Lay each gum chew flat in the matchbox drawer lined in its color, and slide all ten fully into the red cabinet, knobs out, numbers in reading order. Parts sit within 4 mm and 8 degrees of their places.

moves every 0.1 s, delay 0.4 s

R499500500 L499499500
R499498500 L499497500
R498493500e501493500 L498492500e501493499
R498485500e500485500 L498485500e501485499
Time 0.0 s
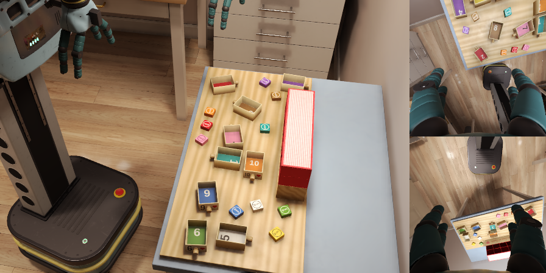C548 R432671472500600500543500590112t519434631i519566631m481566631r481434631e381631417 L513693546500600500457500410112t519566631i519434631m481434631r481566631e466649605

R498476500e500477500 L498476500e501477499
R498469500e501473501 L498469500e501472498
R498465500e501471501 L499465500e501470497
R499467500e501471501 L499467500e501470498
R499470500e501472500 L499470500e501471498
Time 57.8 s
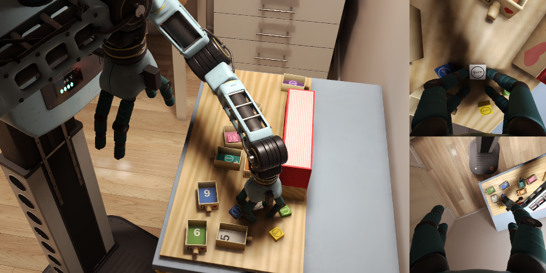C548 R470637388500600500553500585112t519434631i519566631m481566631r481434631e413597339 L531757424499600500596500528027t519521631i519478631m481479631r481521631e498691493

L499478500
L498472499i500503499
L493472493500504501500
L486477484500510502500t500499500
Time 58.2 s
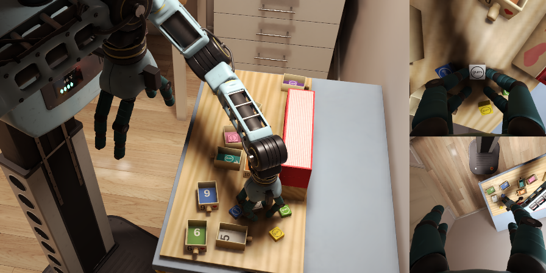C548 R470637388500600500553500585112t519434631i519566631m481566631r481434631e413597339 L531757425500600500596500528025t519520631i519478631m481482630r481518630e498691493

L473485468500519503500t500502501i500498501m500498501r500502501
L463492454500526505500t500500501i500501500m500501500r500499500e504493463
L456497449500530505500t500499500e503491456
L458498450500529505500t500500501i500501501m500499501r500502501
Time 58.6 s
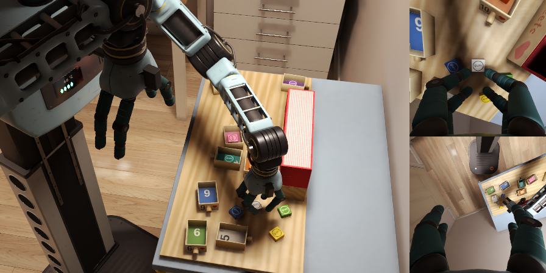C548 R470637388500600500553500585112t519434631i519566631m481566631r481434631e413597339 L530749423499600500597501526021t519518630i519481630m481483630r481517630e500690494

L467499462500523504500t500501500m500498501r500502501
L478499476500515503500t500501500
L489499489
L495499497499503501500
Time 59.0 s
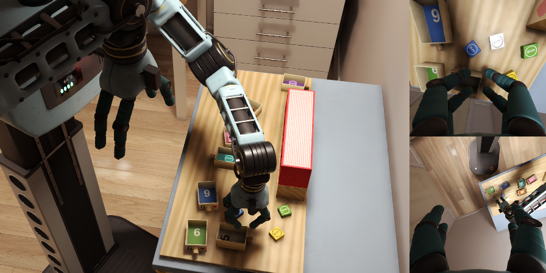C548 R470637388500600500553500585112t519434631i519566631m481566631r481434631e413597339 L519746409495600501600505498021t519518631i519481630m481483630r481517630e501689484

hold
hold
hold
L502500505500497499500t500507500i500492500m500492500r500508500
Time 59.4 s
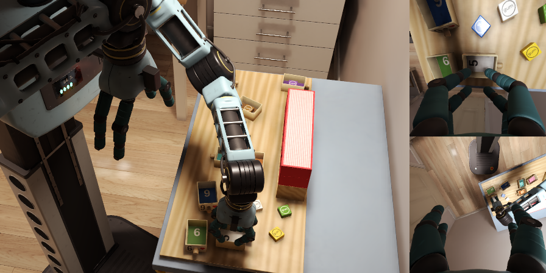C548 R470637388500600500553500585112t519434631i519566631m481566631r481434631e413597339 L512746401492600503598509481022t519519631i519481631m481481631r481519631e500687474

L506500512500492498500
L516502528500482496500t500506500
L527504543500473495500
L539505555500469494500
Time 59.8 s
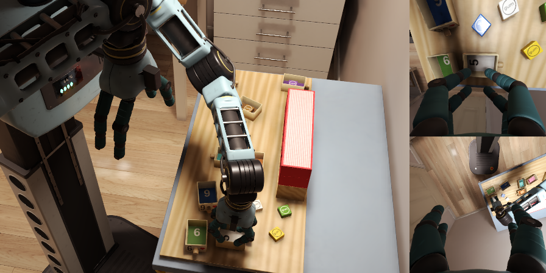C548 R470637388500600500553500585112t519434631i519566631m481566631r481434631e413597339 L512746401491600502598509481022t519519631i519481631m481481631r481519631e500687475

L546505557500470494500
L540503545500479496500
L528502530500488498500
L514500514500495499500
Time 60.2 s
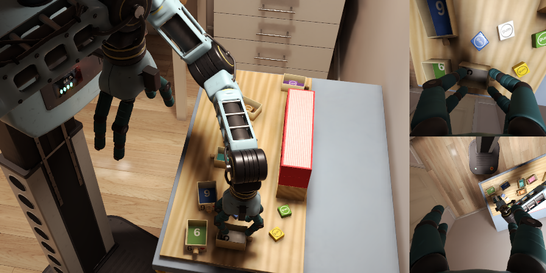C548 R470637388500600500553500585112t519434631i519566631m481566631r481434631e413597339 L517747410495600501600505501037t519526631i519473632m481474631r481526631e501688482

hold
hold
hold
hold
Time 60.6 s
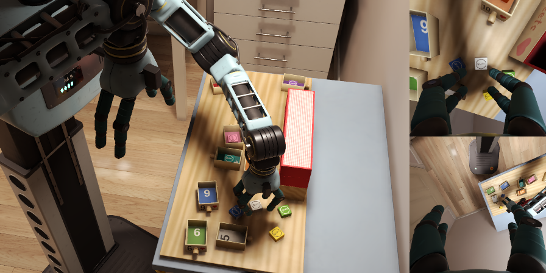C548 R470637388500600500553500585112t519434631i519566631m481566631r481434631e413597339 L530748424499600499597501524037t519526631i519473632m481473631r481526631e503688495

L500506501501499500500
L500514501501497500500
L499521501
L499523501
L499520500
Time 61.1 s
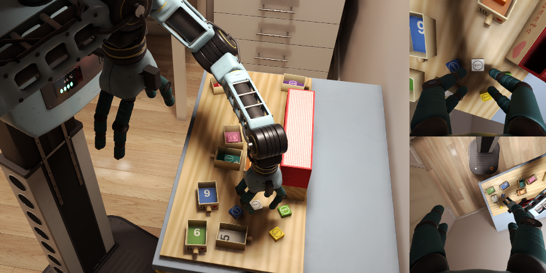C548 R470637388500600500553500585112t519434631i519566631m481566631r481434631e413597339 L530748424500600500597500525037t519526631i519473632m481473631r481526631e503688496

L499516500t500495500i500506500m500505500r500495500
hold
Lt500495500i500506500m500505500r500495500
L499501501t500499500i500503499m500502500r500498500
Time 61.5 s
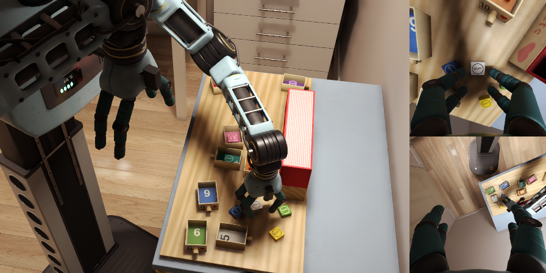C548 R470637388500600500553500585112t519434631i519566631m481566631r481434631e413597339 L531753425499600501596500527037t519526631i519473632m481473631r481526631e502689494

Lt500498500i500504499m500504499r500496499
Li500504499
L499499501t500497499
L499494501i500504499m500502499
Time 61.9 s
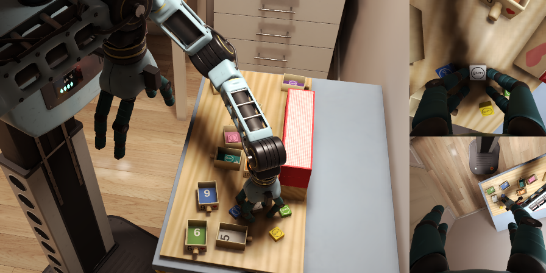C548 R470637388500600500553500585112t519434631i519566631m481566631r481434631e413597339 L531758424500600501596500527027t519522631i519478632m481478631r481522631e501689493

L499488501m500502500r500498500
L500478500
L499471499500501500500
L494471493500504501500
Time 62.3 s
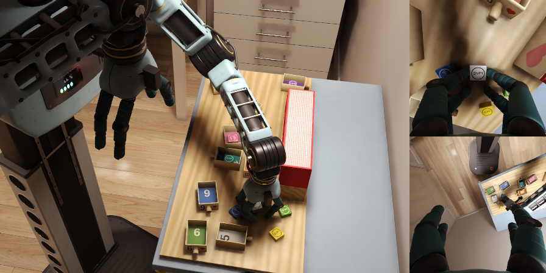C548 R470637388500600500553500585112t519434631i519566631m481566631r481434631e413597339 L530757424500600501596500527025t519521631i519480631m481481630r481519630e501689494

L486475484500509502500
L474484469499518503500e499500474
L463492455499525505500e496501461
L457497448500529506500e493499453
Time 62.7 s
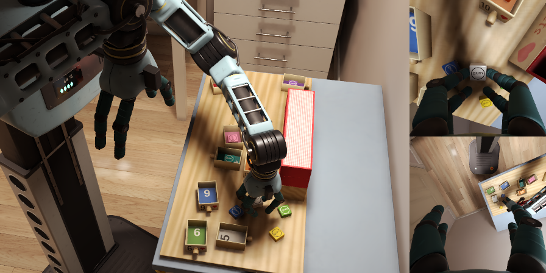C548 R470637388500600500553500585112t519434631i519566631m481566631r481434631e413597339 L530750424500600500596500526025t519521631i519480631m481483630r481517630e503688495

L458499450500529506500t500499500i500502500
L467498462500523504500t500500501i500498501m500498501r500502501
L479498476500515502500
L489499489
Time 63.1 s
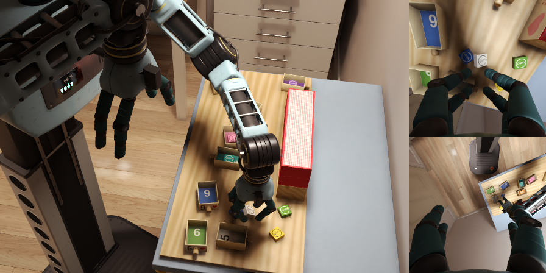C548 R470637388500600500553500585112t519434631i519566631m481566631r481434631e413597339 L522746414496600500600504508020t519519630i519483630m481483630r481517630e502688489

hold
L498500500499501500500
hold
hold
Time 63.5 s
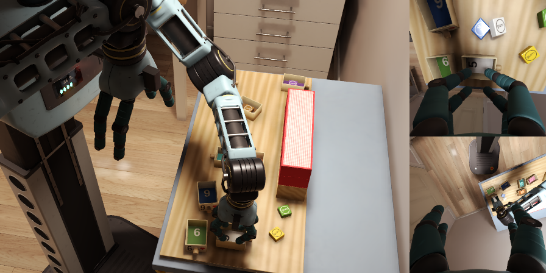C548 R470637388500600500553500585112t519434631i519566631m481566631r481434631e413597339 L512746402492600503598508483021t519519631i519482631m481481631r481518631e501687476

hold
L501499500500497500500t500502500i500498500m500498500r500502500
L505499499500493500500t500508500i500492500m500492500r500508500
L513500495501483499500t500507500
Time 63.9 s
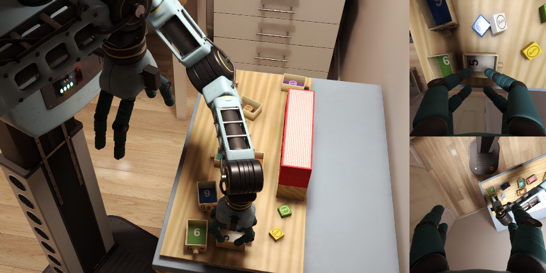C548 R470637388500600500553500585112t519434631i519566631m481566631r481434631e413597339 L512746401492600502598508481022t519519631i519481631m481481631r481519631e500687475

L521500492501472498500
L530500490502462498500
L535500491502455498500
L537500498502452498500
L537500506502450498500e508490494
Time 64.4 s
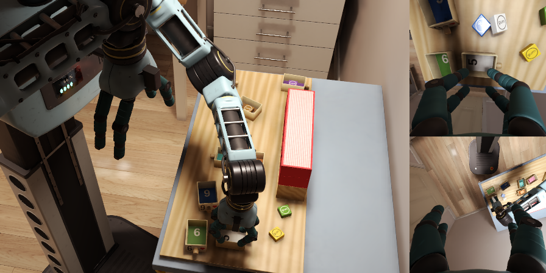C548 R470637388500600500553500585112t519434631i519566631m481566631r481434631e413597339 L514746400492600502599508492035t519526631i519475631m481475631r481525631e500686473

L531500519503450498500
L523500529503450499500
L513500537503450500500
L505500541503450500500
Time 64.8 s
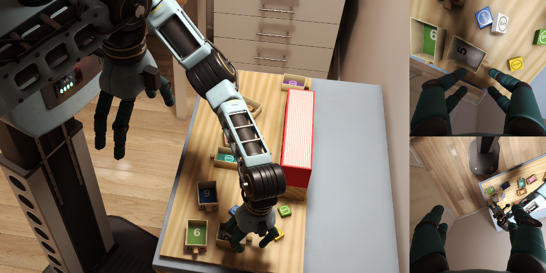C548 R470637388500600500553500585112t519434631i519566631m481566631r481434631e413597339 L524746397493600501594507533037t519526631i519473631m481473631r481527631e500684468

L499500542503450501500
L495500542503450501500
L493501540502453502500
L491501536502458502500
